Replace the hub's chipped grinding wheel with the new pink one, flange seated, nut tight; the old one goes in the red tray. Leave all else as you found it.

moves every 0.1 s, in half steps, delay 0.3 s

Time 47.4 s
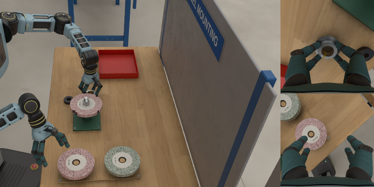C541 R438768457535590476443500418098t519443631i519557631m481558631r481443631e353737436 L459801587500600500418500443035t519526631i519476631m481477631r481525631e415737649

hold
L498500502
Lt500494499i500509498m500509498r500492498
Lt500499500i500499500m500499500r500499500
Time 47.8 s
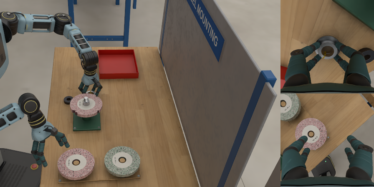C541 R438768457535590476443500418098t519443631i519557631m481558631r481443631e353737436 L459801587500600500418500443036t519527631i519475631m481476631r481526631e415737649

Lt500502500i500498500m500498500r500502500
L500498502t500504500i500496500m500496500r500504500
L500486502t500511500i500489500m500488500r500511500
L498466500t499524499i500475499m500475499r500525499
R496500500500494496500 L494448496492500494500t499526500i500472500m500471500r500529500
R492504498498488490500 L488436488478502486500r500521500
R486510494496476480500 L484440480464504478500t500508500
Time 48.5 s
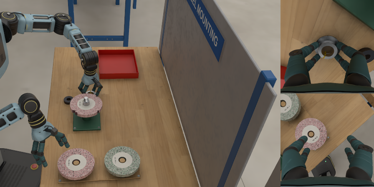C541 R438768457535590476443500418098t519443631i519557631m481558631r481443631e353737436 L459800587500600500418500443051t519535631i519468631m481469631r481532631e415737649

R482516492496462470500 L480456476456504474500m500496500
R478522490494452462500 L480472474452504472500i500499500
R478524490494448458500 L480480472452504470500
R478526490494448456500 L480486472450504470500
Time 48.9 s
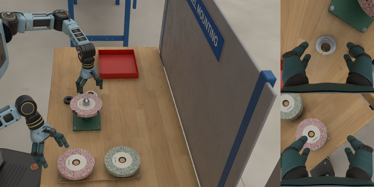C541 R437769457544587478452503413098t519443631i519557631m481557631r481443631e343734433 L458790584509599486417500444097t519557631i519444631m481444631r481556631e410735658

R478528490496448456500 L482488472450504470500
R480528490496448454500 L482488474450506470500
R482530490498448454500 L482488474450506470500
R482532490498450454500 L482488474450506470500
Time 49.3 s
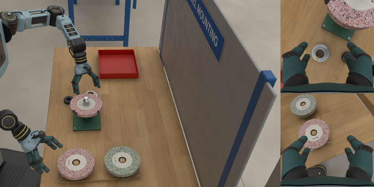C541 R435774455569572493482508402098t519443631i519557631m481557631r481443631e324720433 L455786578526587457416499446098t519557631i519443631m481443631r481557631e400736668

R482538492500452456500 L482490472450504470500
R486544498502454456500e502550494 L484490474450504472500
R494550500506458456500 L484492474450506472500
R502554500510464454500 L484496476450508472500
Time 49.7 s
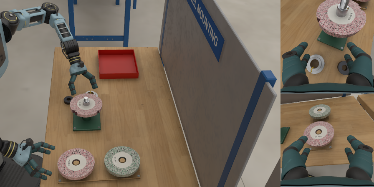C541 R432779453586549516515506401098t519443631i519557631m481557631r481443631e317718434 L452784572538564433414499449098t519557631i519443631m481443631r481557631e391736674

R510560504514470454500 L484502480450508472500
R524556514516476458500 L492506482450508472500
R542544526514484466500 L502510480452508474500
R560526538508490478500 L514510466460508478500
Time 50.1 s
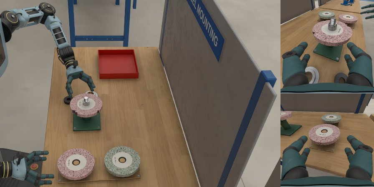C541 R432787453588523540541502409098t519443631i519557631m481557631r481443631e326727432 L450781567544533417412499453098t519557631i519443631m481443631r481557631e386742675

R568512544504496490500 L524508446474506488500
R570504544 L530502430486502494500
R566498540 L530500426
R556498534500502500500 L526498434
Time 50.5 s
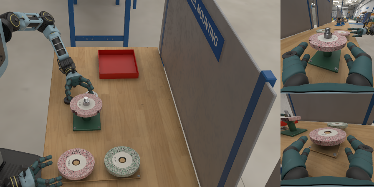C541 R440794458586503551551500414098t519443631i519557631m481558631r481443631e341738434 L451782562542503409409500458098t519557631i519443631m481443631r481557631e388754669

R546498530 L522498448e534518458
R536498524 L518498460
R530498522 L514500468
R520498516 L510500478
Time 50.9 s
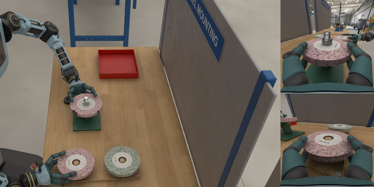C541 R452795465586502551551500414098t519443631i519557631m481558631r481443631e348742436 L456782549541498409409500459098t519557631i519443631m481443631r481557631e394761660

Rm500499500
R504496504
R500496502 L498498502
Rr500501500
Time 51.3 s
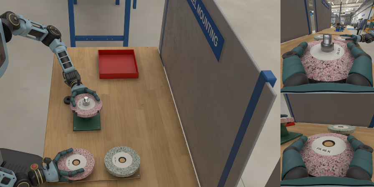C541 R457795468586502550550500414098t519443631i519557631m481558631r481443631e352743437 L459783543542499409409500458098t519557631i519443631m481443631r481557631e397762656

hold
hold
Rm500500501r500500501
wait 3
R498494502502500496500 L498494500494500496500
R498488502504500494500 L498488502490500494500
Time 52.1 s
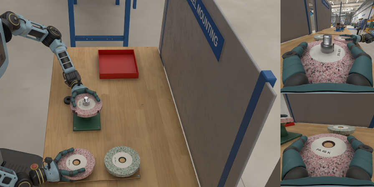C541 R457795468586502550550500414098t519443631i519557631m481557632r481443632e352743437 L459782543542499409409500458098t519557631i519443631m481443631r481557631e397762656

R498476502504500492500 L498478502490500494500
R498464506504500490500r500501499 L498466502
R498442518504496490500m500500499 L496454502496500498500
R496424534504492492500 L496446502m500499500
R498410558504484494500 L496436502r500499500
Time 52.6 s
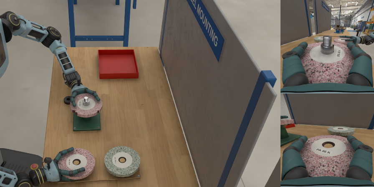C541 R458793468587498550550500413098t519443631i519557631m481557632r481443632e351743437 L459781543542494409409500458098t519557631i519443631m481443631r481557631e396763656

R500404580502480498500e502466492 L498428506
R500410596500476498500e512470496 L502432532502494500500
R500416606500474500500r500499500e520476500 L508444566504488502500
R498432616500472500500e528484504 L512468600506480504500
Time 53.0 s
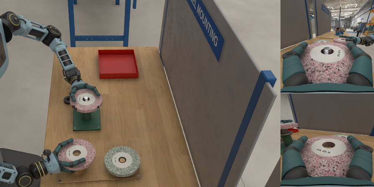C541 R458780475583493555555500417098t519443631i519557631m481557631r481444631e349739435 L459771543542493409409500458098t519557631i519443631m481443631r481557631e396761658

R498446624500472498500 L514488622506476506500
R498466630500472498500 L518502632508474506500
R500478632500472498500m500500501 L520504636508472506500m500499499
R500488632500472500500r500500501 L522506634508470506500
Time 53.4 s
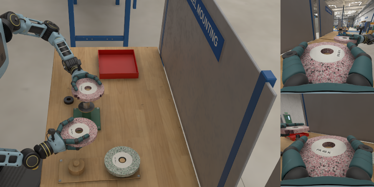C541 R458766494573493567568500426098t519443631i519557631m481557631r481443631e353735435 L461763555549497413413500451098t519557631i519443631m481443631r481557631e388756667

R500492632500472500500 L522508634508470506500
R500494632500474500500 L526512634508470506500
R498496628498474500500 L530514632508468506500
R498508608498478500500 L536518630506466508500
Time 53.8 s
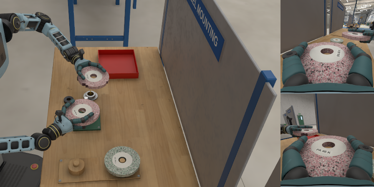C541 R458763518561492579579500439098t519443631i519557631m481557631r481443631e365737441 L466764580563504423423499437098t519557631i519443631m481443631r481557631e376749677

R498522580500484500500 L538520630506464508500
R498534544500490500500 L542524630506462506500r500501499
R496538518 L544526628506462506500m500500501
R496534502m500500499r500500499 L548528626504460506500
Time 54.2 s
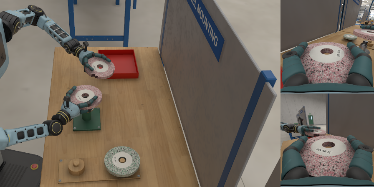C541 R459764541548493588588500452098t519443631i519557631m481557632r481443632e377740449 L472768603576510436436498423098t519557631i519443631m481443631r481557631e367744681

R494528498 L550530624504460506500e482570470
R496514498 L554532622504458506500r500501500e492578462
L554536620504458508500e504576456
L552534612502460508500e514572452
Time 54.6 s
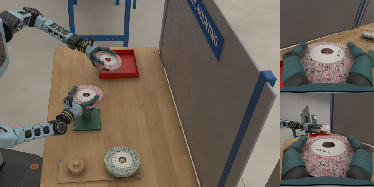C541 R459771545545493589589500455098t519443631i519557631m481557631r481443631e379743452 L481773626588515455455499411098t519557631i519443631m481443631r481557631e362752678

L544530600502464506500e520564454
L532522576502472504500e522550462
L520514552502480502500m500500499e518534472
L510506526e512520480
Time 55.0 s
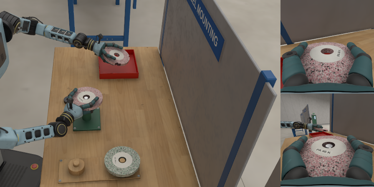C541 R459772545545493589589500455098t519443631i519557631m481557631r481443631e379744452 L492779647595520477477499403098t519557631i519443631m481443632r481557631e364763672

Le508512488
Lr500500501
hold
R496496498m500500501r500500501
